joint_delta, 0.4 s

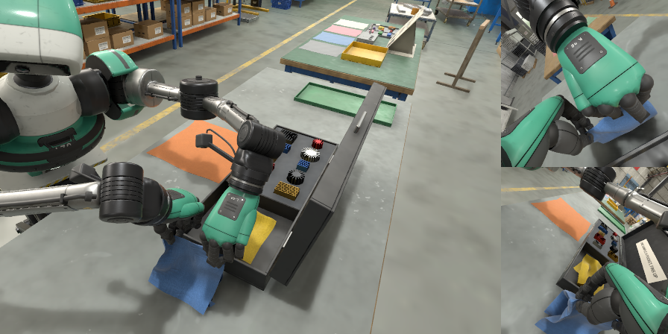R joints 117 19 -87 61 129 -81 -61, 591 10 118, -1 1 -100, -24 97 2, 0, tips 14 36 124, 22 49 125, 7 49 125, -10 43 56, -22 42 51. L joints 115 14 -81 43 114 -77 -47, 688 34 118, 0 1 -100, -25 97 1, 0, tips 15 -36 125, 23 -52 126, 7 -49 125, -11 -43 56, -22 -42 51. Torso joints 120. Base. Camera 934 -227 588, -48 64 -60, 76 65 8

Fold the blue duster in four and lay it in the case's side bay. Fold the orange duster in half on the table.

R485435503469481530520500t505535483i497483492m497485491 L489579487561519501474500t504463481i495519491m498515490 B500500500
